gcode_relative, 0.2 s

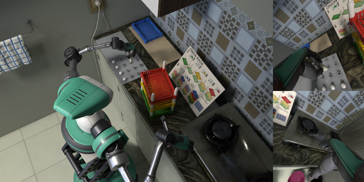R 341 -428 1143, 0 1 -100, 86 -51 0, 96, tips 15 -12 123, 21 106 124, 4 106 125, -13 107 122, -28 104 102. L 523 279 1097, 0 1 -100, -100 -6 0, 13, tips 15 -34 123, 23 -62 125, 6 -62 125, -10 -42 56, -22 -42 51. Base. Camera -124 -688 2438, 32 44 -84, 80 -60 -1

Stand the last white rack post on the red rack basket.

T2 G91 G1 X-5.4 Y-40.9 Z25.1 A0.3 B-0.1 C-3.4 S0.0
